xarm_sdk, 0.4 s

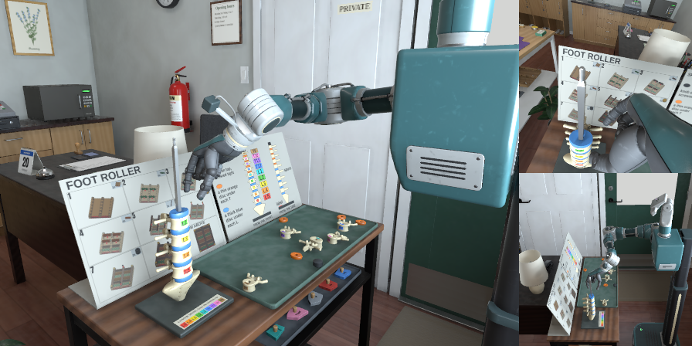R 501 180 274, 10 43 -90, 97 -22 0, 29, tips 16 17 125, 15 77 126, 7 44 67, -10 42 57, -22 40 53. Base. Camera -90 682 522, 61 -75 -27, -78 -63 -1
arm.set_servo_cartesian([500.6, 179.6, 274.3, 179.9, -26.3, 77.2])
arm.set_gripper_position(253)
arm.move_thumb(15.8, 16.6, 124.5)
arm.move_index(15.3, 76.6, 125.7)
arm.move_middle(6.6, 43.7, 66.8)
arm.move_ring(-9.7, 42.0, 57.3)
arm.move_little(-21.7, 40.4, 53.3)
base.move(0.0, 0.0, 0.0)

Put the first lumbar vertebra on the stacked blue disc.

arm.set_servo_cartesian([486.9, 107.4, 263.0, 180.2, -26.1, 102.3])
arm.set_gripper_position(285)
arm.move_thumb(15.6, 13.7, 124.5)
arm.move_index(15.3, 79.2, 125.8)
arm.move_middle(6.6, 43.5, 73.7)
arm.move_ring(-9.7, 39.3, 63.8)
arm.move_little(-20.7, 39.6, 58.4)
base.move(-0.1, 0.0, 0.0)
